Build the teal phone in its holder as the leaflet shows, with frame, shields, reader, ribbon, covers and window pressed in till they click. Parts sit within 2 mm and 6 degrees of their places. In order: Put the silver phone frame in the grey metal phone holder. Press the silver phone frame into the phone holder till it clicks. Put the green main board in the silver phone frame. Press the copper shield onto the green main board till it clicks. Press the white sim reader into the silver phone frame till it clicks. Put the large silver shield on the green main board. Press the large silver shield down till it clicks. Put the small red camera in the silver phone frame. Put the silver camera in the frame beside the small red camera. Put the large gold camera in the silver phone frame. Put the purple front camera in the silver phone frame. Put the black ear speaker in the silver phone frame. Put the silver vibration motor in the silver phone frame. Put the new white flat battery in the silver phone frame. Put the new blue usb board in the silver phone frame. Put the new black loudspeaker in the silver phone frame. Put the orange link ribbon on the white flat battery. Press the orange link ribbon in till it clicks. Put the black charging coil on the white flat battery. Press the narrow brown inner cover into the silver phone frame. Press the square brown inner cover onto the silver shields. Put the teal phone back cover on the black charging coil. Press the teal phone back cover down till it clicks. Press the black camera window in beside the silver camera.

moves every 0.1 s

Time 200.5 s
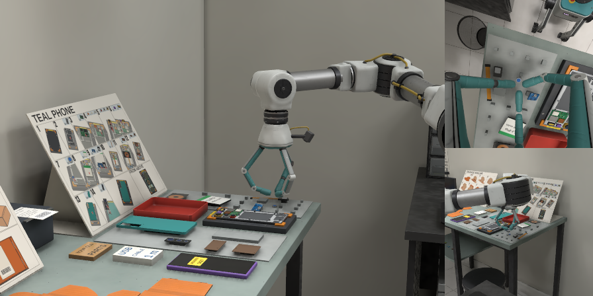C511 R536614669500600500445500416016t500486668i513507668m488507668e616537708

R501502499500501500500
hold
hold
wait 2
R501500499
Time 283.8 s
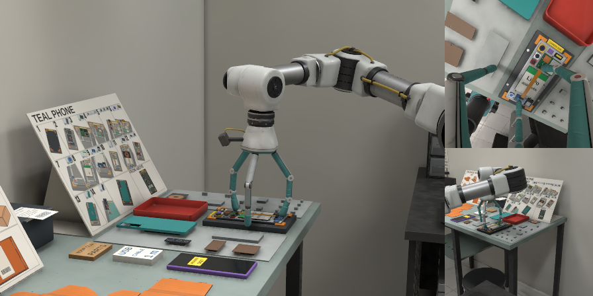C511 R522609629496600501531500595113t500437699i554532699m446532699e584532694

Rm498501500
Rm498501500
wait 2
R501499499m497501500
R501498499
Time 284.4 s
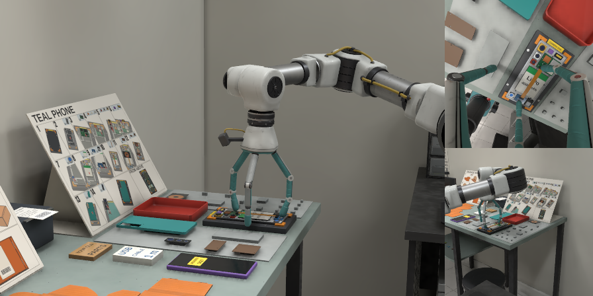C511 R522609629496600501531500595113t500437699i554532699m446532699e584532694

R500496499
R500495499
R499495500m501499500
R499496501500500499500
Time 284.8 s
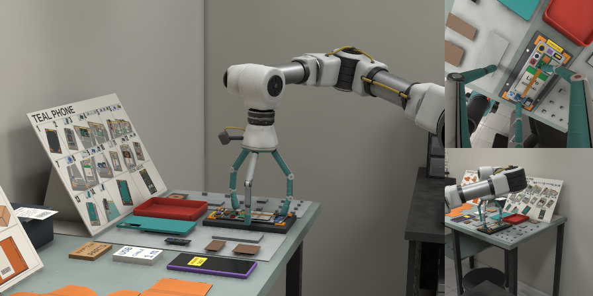C511 R522608629495600501531500595115t500437699i554532699m443532699e584532694

R498497502499500498500m502499500
R498497503498500497500
R498498503498500497500
R498498503
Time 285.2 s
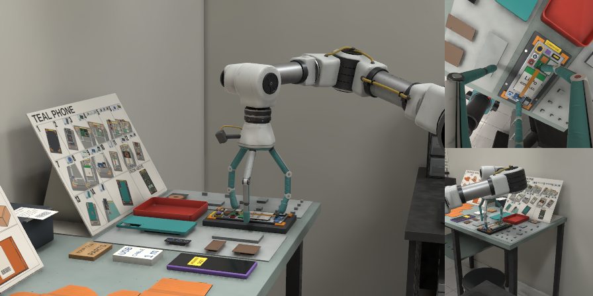C511 R521607630498600500531501595114t500437699i554532699m445532699e584533694

hold
R500498500500500499500
hold
R501499499
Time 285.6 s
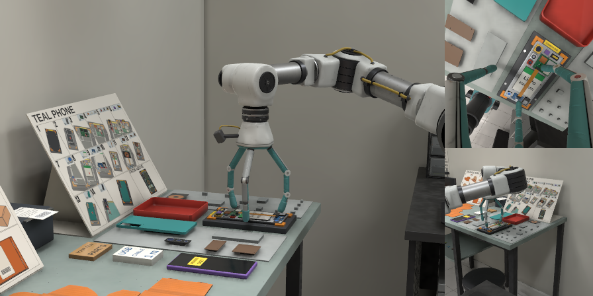C511 R521607631499600499531501595114t500437699i554532699m445532699e584533694

hold
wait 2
R499499500500500501500
R498499501501500502500
R496499503502500503500
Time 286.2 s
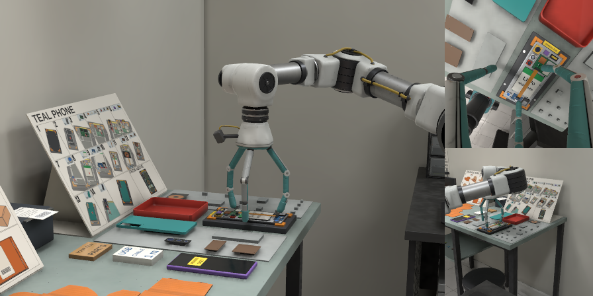C511 R520607631498600499531501595114t500437699i554532699m445532699e584533694

R495499504502500504500
R494500504502500504500
R495500504502500504500
R497502502e503499502
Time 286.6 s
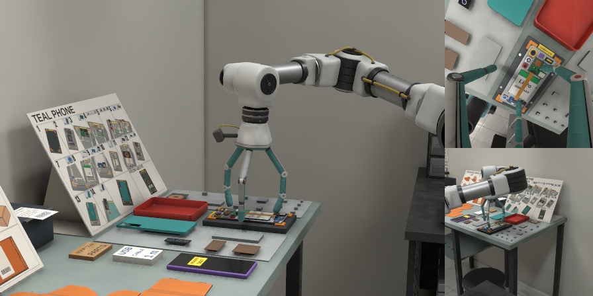C511 R518607633494600502531500595114t500437699i554532699m445532699e585533694

R499503501
R500503500
R500502499
hold
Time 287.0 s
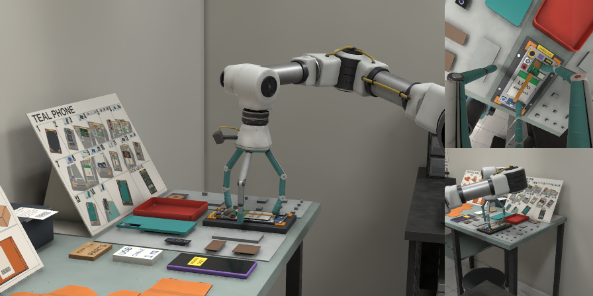C511 R518609634494600502531500595114t500437699i554532699m445532699e585532695

R501500499
R501500499
R502500499
R502500498
R503500498
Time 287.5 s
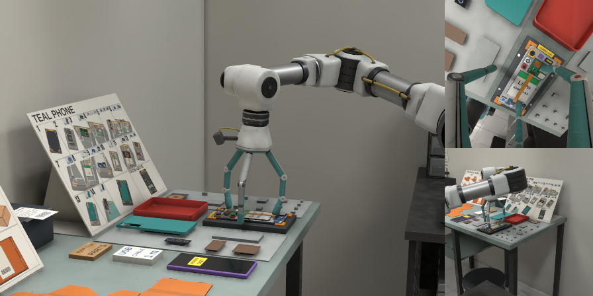C511 R518609634494600502531500595114t500437699i554532699m445532699e585532695

hold
R503499498
Rm499500500
hold
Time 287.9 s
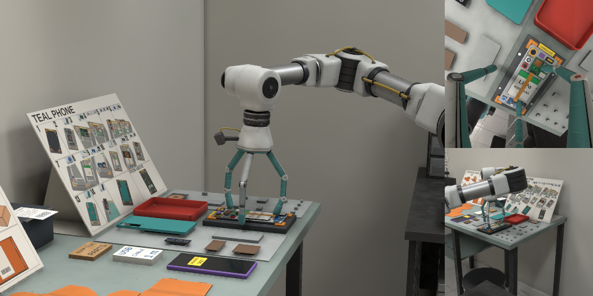C511 R519609633494600502530500595113t500437699i554532699m446532699e585532695

hold
Rm498500500
hold
hold
R499498499m499501501
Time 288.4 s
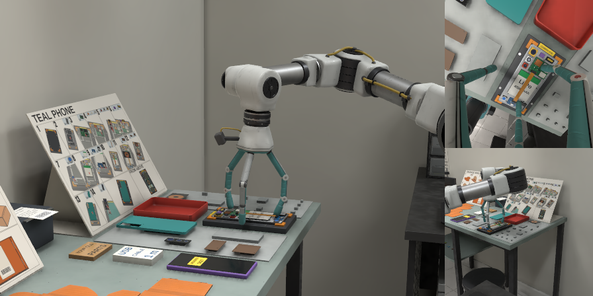C511 R519609633494600502531500595114t500437699i554532699m445531699e586532695

hold
R499495499
R500494499
R501494498500500500500
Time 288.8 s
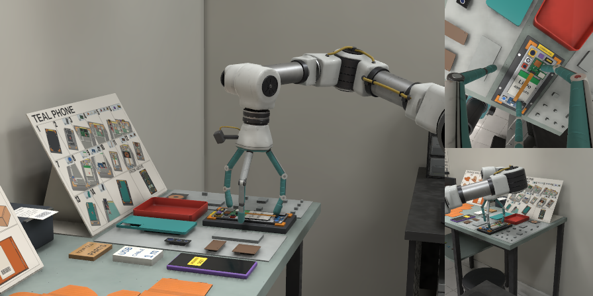C511 R518608633494600502531500595115t500437699i554532699m444532700e585532695

R503495497499500499500m501499499
R505496494499500497500
R506496493499500495500
R506497492499500495500
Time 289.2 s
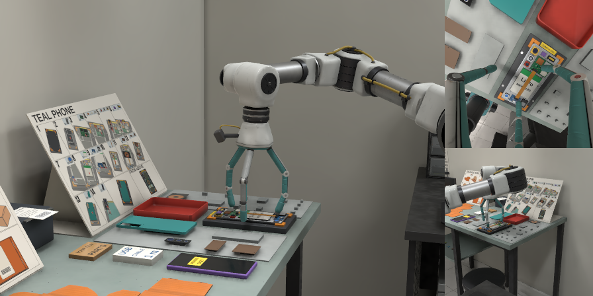C511 R520607632497600501531500595114t500437699i555532699m445531699e585532694

R505497494499500496500
R504498496
hold
hold
hold
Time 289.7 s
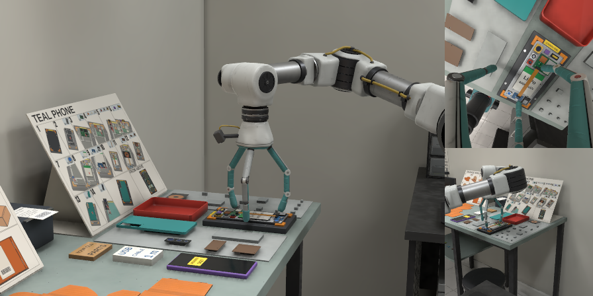C511 R521607631500600500531500595114t500437699i554532699m445531699e584532694

R501500498t500503500i498498500m503498500
Rt500505500i496497500m505497500
R501502498t500505500
R500503499t500505500i496497500m505498500
Rt500503500i497498500m504498500
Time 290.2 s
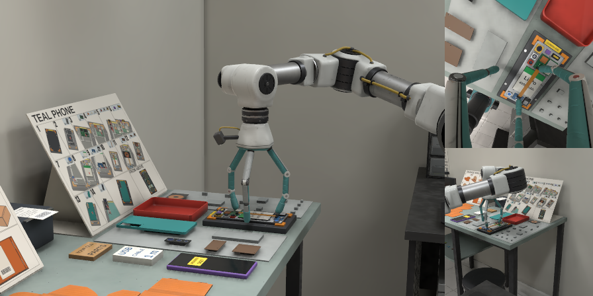C511 R521608631500600500531500595101t500443699i550529699m451528699e584532694

R500502499t500507500i491495500m510495500
R501501499t500501500i498499500m502499500
R501502499m498501500
R501502499t500498500i503502500
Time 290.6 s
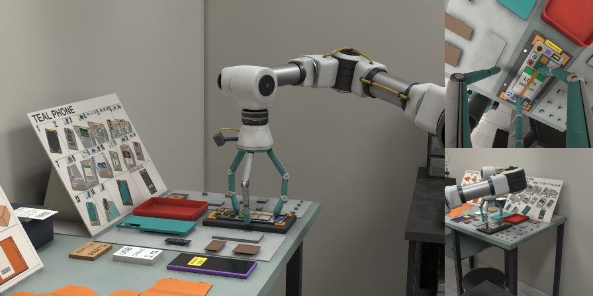C511 R521609631500600500531500595095t500445699i547527699m454527699e584533694

R501502499
R501503498
R501505498
R501507499
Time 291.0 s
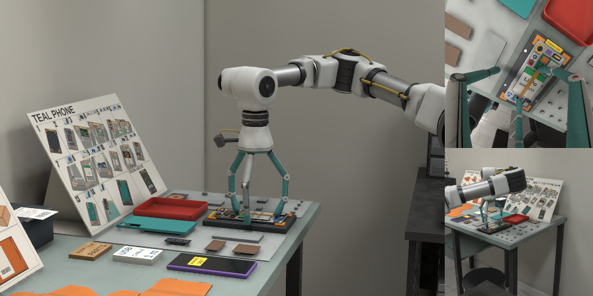C511 R521609631500600500531500595097t500445699i548528699m453528699e583533694

R500509499
R500510499
R500510499m499499501
Ri500499501m499499502
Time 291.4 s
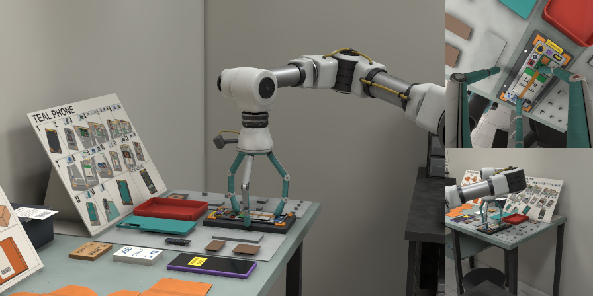C511 R521610630500600501531499595097t500445699i548528699m453528698e583533693

hold
R501509500
Ri500498502m499499503
Rm499498503
hold
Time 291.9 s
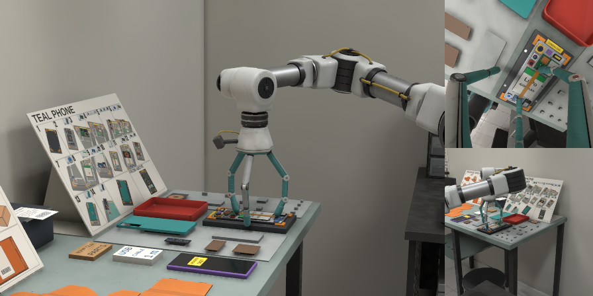C511 R521609630500600501531499595097t500445699i548528699m453528699e582533693

R501508500
R501505500m498498502
R501502500
R501500499
R501499499m498499501
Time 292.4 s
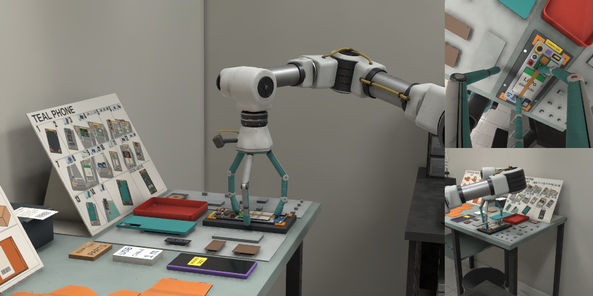C511 R521609631501600501531499595096t500445699i547527700m453527701e583533693

R502497499m498499500
R502496499
R502494498
R501493498i500501499m500501499
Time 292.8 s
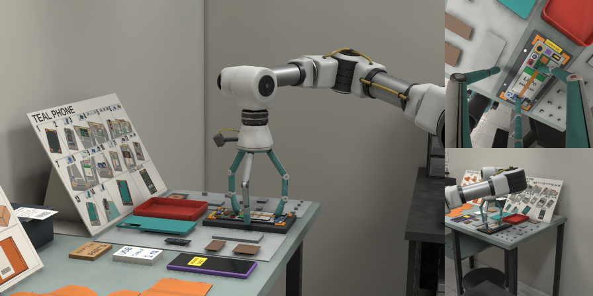C511 R521608631500600500531500595097t500445699i548527700m451526701e583533694

Rm501501499
hold
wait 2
R501498499
R500497500t500503500i498499500m502499500
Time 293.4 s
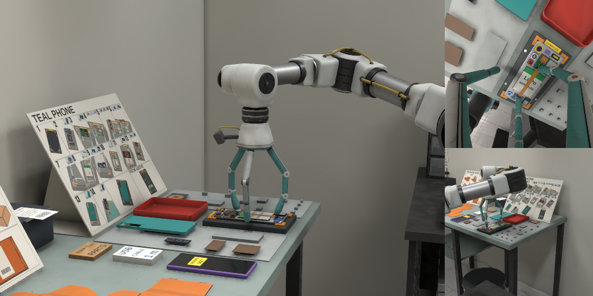C511 R521607631500600500531500595097t500445699i548527700m452527700e584533694

R498496502500502500500t500509500i493496500m507497500
R495496505500505500500t500512500i490494500m510495500e502499501
R490497511500511500500t500512500i490494500m510495500e502499501
R483498518500517500500t500505500i491495500m510495500e502499501
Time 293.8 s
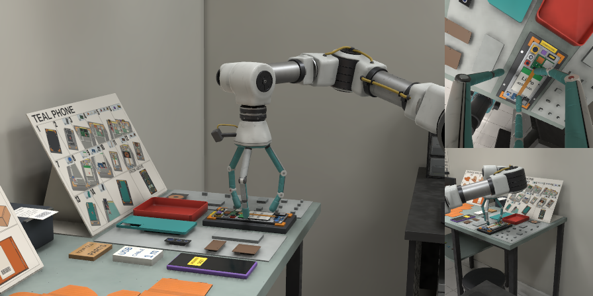C511 R519606632500600500535500594075t500457699i538522700m461522700e584532694

R475499527500524500500t500505500i496498500m504497500
R469499534500530500500t500501500m501499500
R464499541501536500500t500507499i494497499m506496499
R460498545501540500500t500501500i498499500m502499500
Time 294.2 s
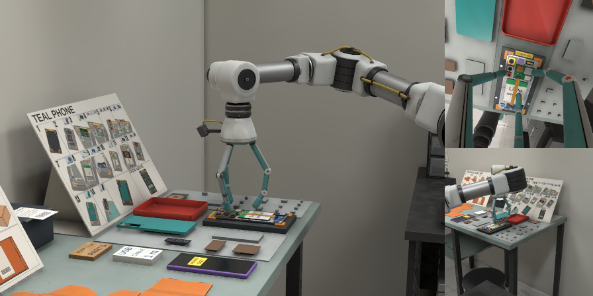C511 R511606643500600499562500578064t500462699i533519699m466519700e584532694

R456498548501543501500t500505499i493496499m507496499
R454498550501544501500t500498500i502501500m498501500
R454498552501545501500t500499500
R455498551501544501500e481503485
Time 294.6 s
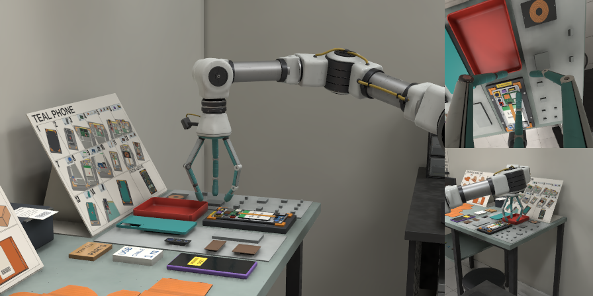C511 R497606660501600499592500540060t500463699i531518699m469518699e580534691

R457498549501543501500e478503482
R459498546501540501500
R463498541501536501500
R468498536501532501500
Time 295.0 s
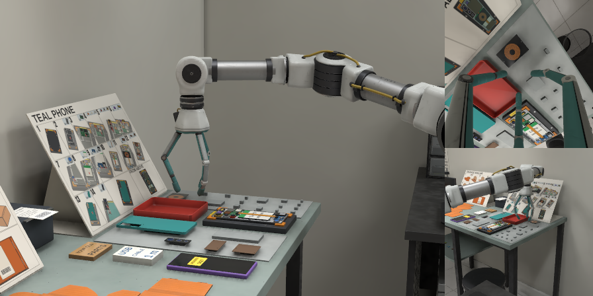C511 R483606677501600499600499495062t500463699i532519699m467518699e573535685

R475499528501526501500
R481500520501519501500
R489501512501512501500
R495502506
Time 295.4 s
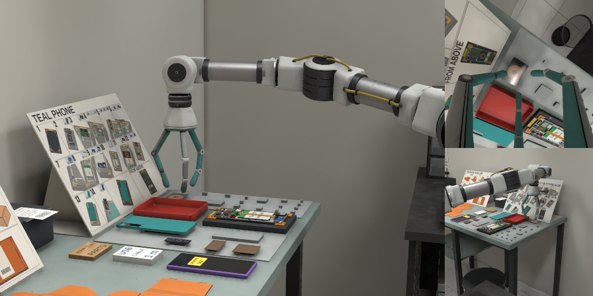C511 R476606685500600499595500470062t500463699i532519699m467518699e566537680

R499501502
R500501500
hold
hold
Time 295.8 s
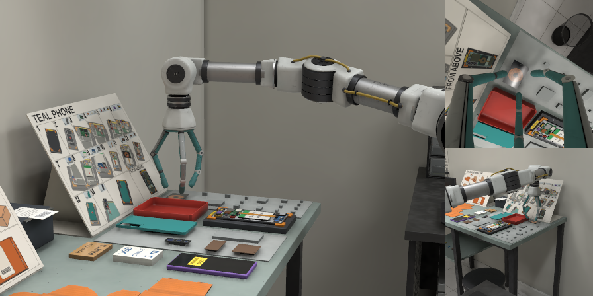C511 R476607686500600500595500468062t500463699i532519699m467518699e566537680

R501499498
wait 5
R502498499
hold
hold
R502499498
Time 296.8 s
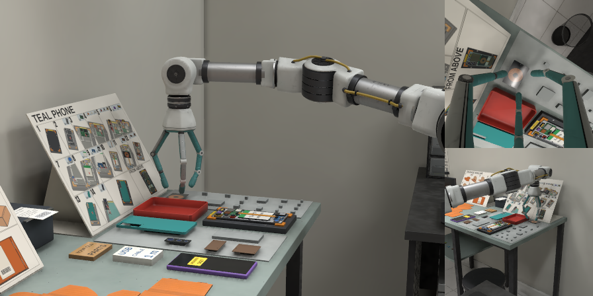C511 R476607686500600500595500468062t500463699i532519699m467518699e566537680

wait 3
R501499499
R501500499
R501504499
R501507498
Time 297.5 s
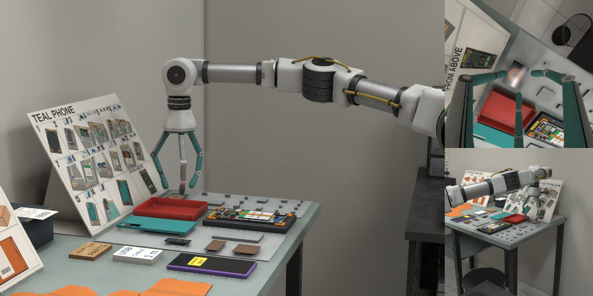C511 R476608686500600500595500468062t500463699i532519699m467518699e566538680

R501510498
R502510498
R502509499
R502506499
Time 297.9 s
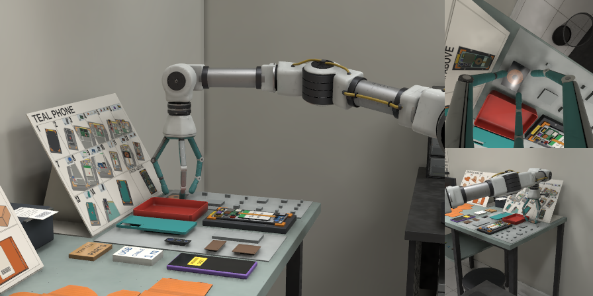C511 R476612686500600500595500468062t500463699i532519699m467518699e566539681

R501503499
hold
hold
Rt500505500i496497500m505498500
Rt500510500i491495500m509495500
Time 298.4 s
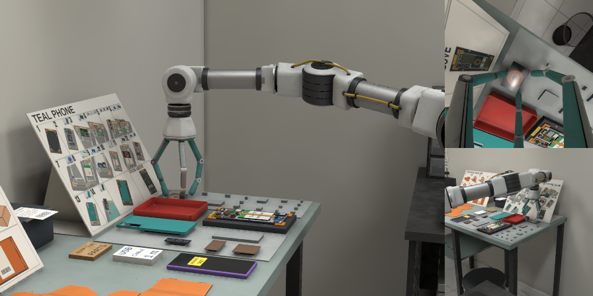C511 R476612686500600500595500468060t500464699i532518699m468518699e566540681

Rt500503500i495497500m505497500
Rt500500501i500500501m501499500
Ri502500500m503498500
Rt500505499i495497499m505497499
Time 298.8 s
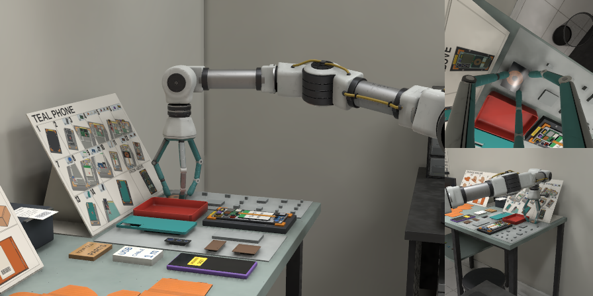C511 R476612686500600500595500468051t500468700i528516700m474515699e566540681

Rt500507498i491495498m509495498
Ri491495498
hold
Rt500507499
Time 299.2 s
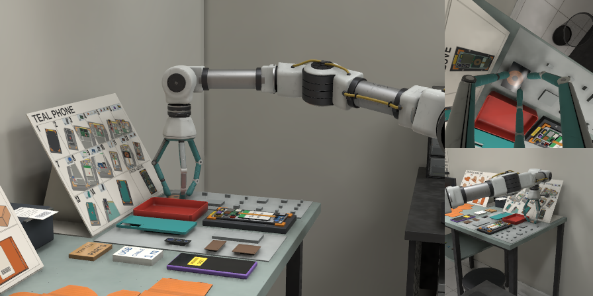C511 R476612686500600500595500468044t500468699i523515699m478515699e566540681

hold
hold
R501495499
R502491498
R502485497
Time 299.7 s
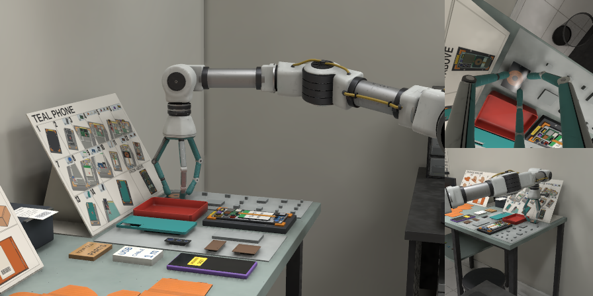C511 R476611686500600500595500468044t500468699i523515699m478515699e566539681

R505482495
R510484491
R517488485
R525492477
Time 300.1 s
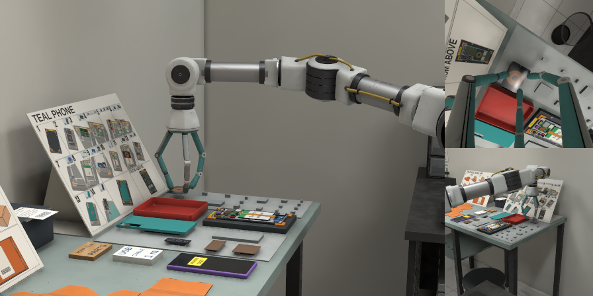C511 R479607683499600500595501468044t500468699i523515699m478515699e569536682

R532495470
R539497464500500500500
R544498459e528491522
R548498455500500501500
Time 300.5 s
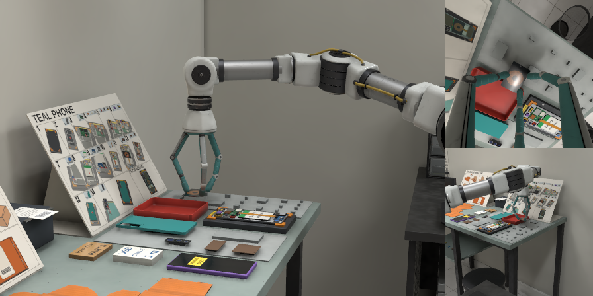C511 R490606671499600501595502468044t500468699i522515699m478515699e578533689

R551498453
R552498452
R551498452499500500500
R550498453
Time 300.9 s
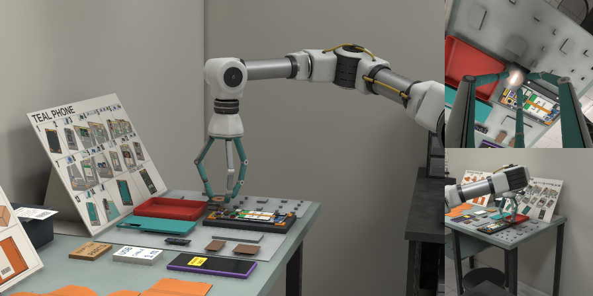C511 R506606655497600501595503468044t500468699i522515698m478515699e586530695

R547498456500500500500
R543498460500500500500e510495505
R537499465e508496504
R530500472e504496501
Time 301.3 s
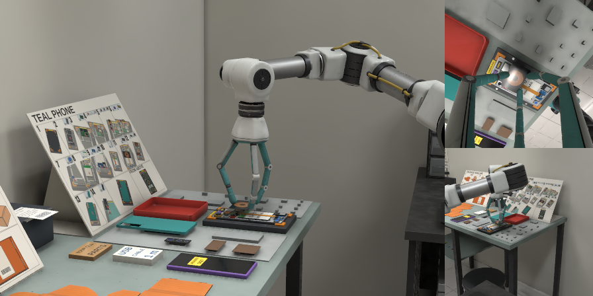C511 R519606642496600501595504468044t500468699i522515698m478515699e590528696

R523501478
R515502486
R508503492
hold
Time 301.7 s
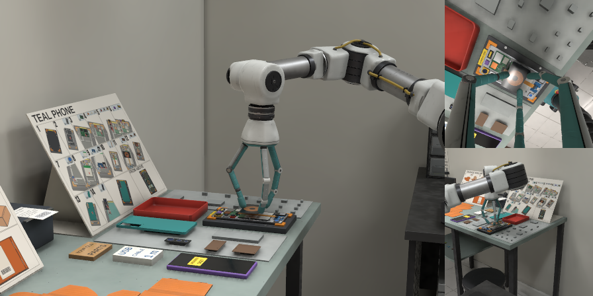C511 R523607637497600501595503468044t500468699i522515698m478515699e591528696

R501501498
R501500499
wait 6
R500499499
hold
hold
